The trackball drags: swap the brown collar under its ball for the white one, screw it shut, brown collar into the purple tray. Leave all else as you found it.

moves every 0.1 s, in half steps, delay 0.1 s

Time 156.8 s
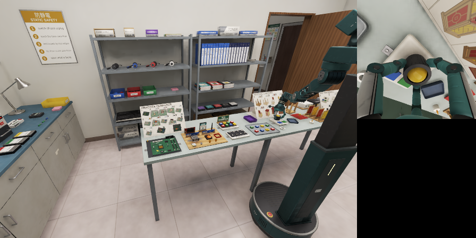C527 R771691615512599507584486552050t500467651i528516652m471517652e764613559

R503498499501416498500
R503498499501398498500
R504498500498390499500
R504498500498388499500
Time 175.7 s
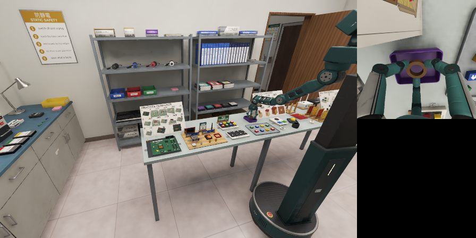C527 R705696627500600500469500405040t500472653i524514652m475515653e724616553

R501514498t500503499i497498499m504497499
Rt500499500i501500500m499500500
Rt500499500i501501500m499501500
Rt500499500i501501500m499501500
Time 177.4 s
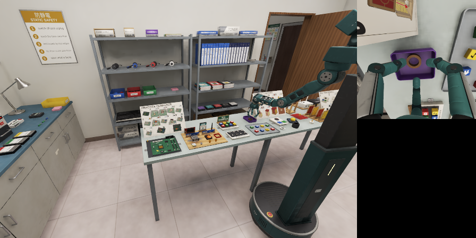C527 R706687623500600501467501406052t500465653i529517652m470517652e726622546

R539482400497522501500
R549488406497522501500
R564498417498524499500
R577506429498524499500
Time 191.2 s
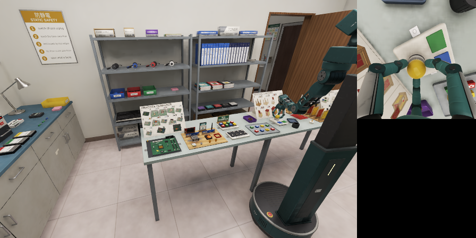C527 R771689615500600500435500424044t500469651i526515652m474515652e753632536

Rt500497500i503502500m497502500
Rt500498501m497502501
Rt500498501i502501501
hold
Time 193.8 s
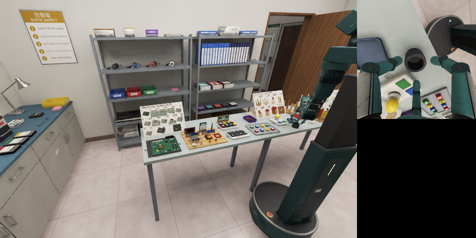C527 R802688585490599491428486432071t500456652i538522652m462522652e763637521

R500534500
R500542500
R500538500t500503500i498499500m502499500
R500530500i496498500m504498500
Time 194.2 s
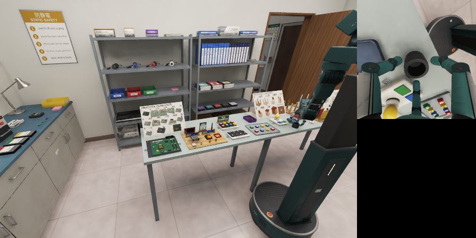C527 R802693584490599490428486432071t500456652i538522652m462522652e763637521

R500522500t500510498i488493497m513493497
R500512500t500503500i497498500m503498500
Rt500498501i502501501m498501501
Ri506503501m494503501
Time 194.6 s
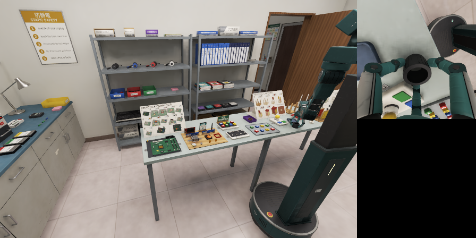C527 R802699584490599491428486432057t500462652i532518651m468518652e763637521

Rt500502500i499499500m502499500
Rt500510500i492495500m508496500
Rt500503499i497498499m504498499
Rt500512496i485492495m515491495
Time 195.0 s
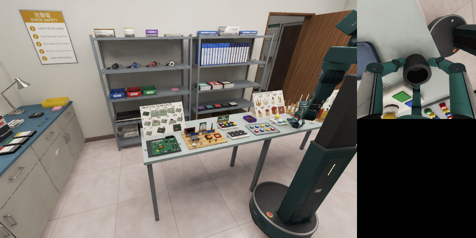C527 R802699584490599491428486432057t500463653i532518652m468518652e762637521

Rt500521492i474485488m526485488
Rt500528489i467481483m533481482
hold
hold
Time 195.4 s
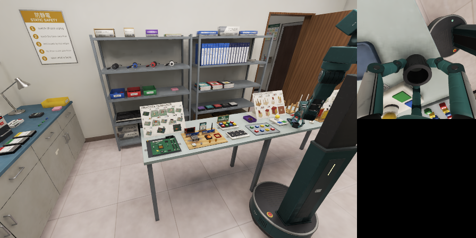C527 R802699584490599491428486432050t500467651i529517651m471517652e762637521

R500472500
R498446503
R487428515500494500500
R469426531500488500500
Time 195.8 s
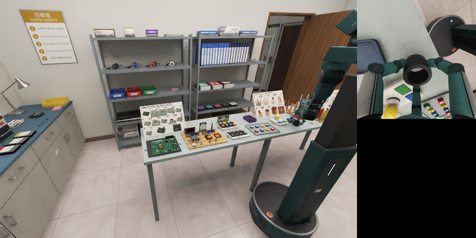C527 R802693585490599491428486432050t500467651i529517651m471517651e762637521

R451432550500482500500
R437444563499478502500
R429456572499474502500
R424468576500472500500
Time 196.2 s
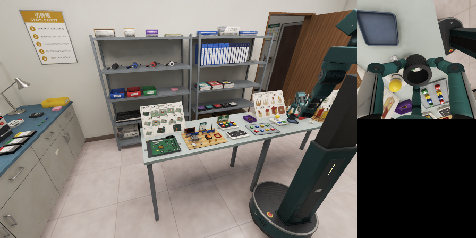C527 R791678596491599490439486422050t500467651i529517651m471517651e762635527

R423484578500472500500
R426496573500474500500
R441502559500480500500
R458504541500486500500
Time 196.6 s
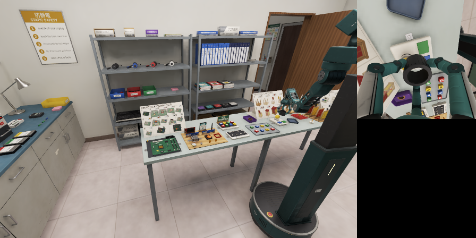C527 R777675610494599487454486413050t500467651i529517651m471517651e758630539

R478502522501492503500
R492500509
R499500502502498501500
hold
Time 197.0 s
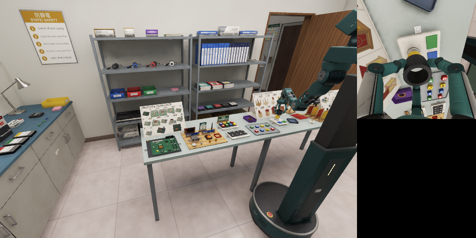C527 R771675616494599487460486409050t500467651i529517651m471517651e756628543

hold
hold
R500522500
R500544500
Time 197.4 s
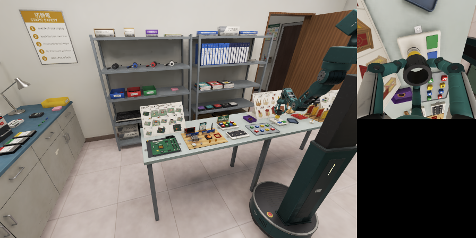C527 R771676616494599487461486409050t500467651i529517651m471517651e756628543

R500556500
R500552500
R500540500
R500528500
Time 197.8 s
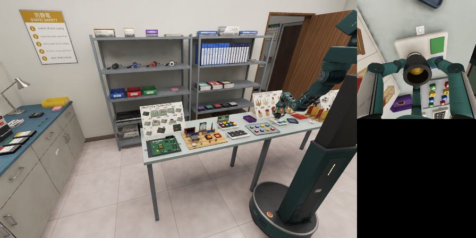C527 R771687616494599487461486409050t500467651i529517651m471517651e756628542

R500520500
R500518500
R500512500
hold
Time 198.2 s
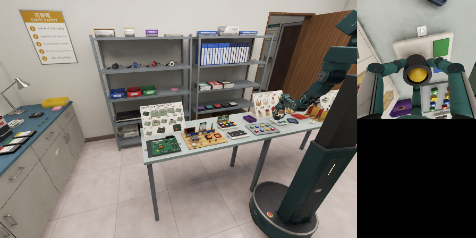C527 R771691616494599487461486409050t500468651i529517651m471517651e756628542

hold
R500502500500518500500
R500502500500538500500
R500502500497560501500
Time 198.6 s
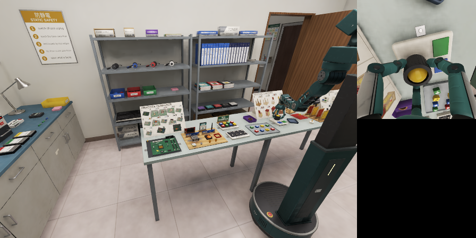C527 R771691616493599489453487413050t500468651i529517651m471517651e756629542

R501502498497580501500
R501502498499598502500
R501502498500610500500
R499502497500616500500
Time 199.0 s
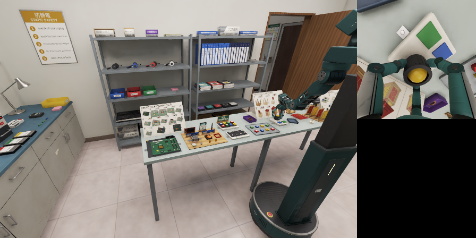C527 R771691615487599494412486455050t500467651i529517651m471517652e755627545

R499502497499618502500i467482483m533482482
R499502497499618502500
R499502497499618502500
R497502498499618502500
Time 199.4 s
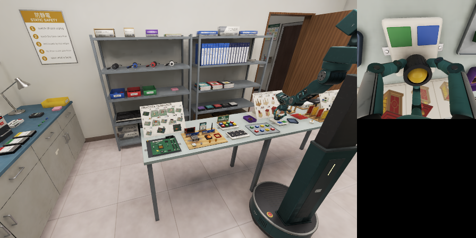C527 R771691615487599505405486527050t500467651i529517651m471517652e755620553

R497502498499618502500
R497502498501618503500
R496502500501618503500
R496502500501616503500
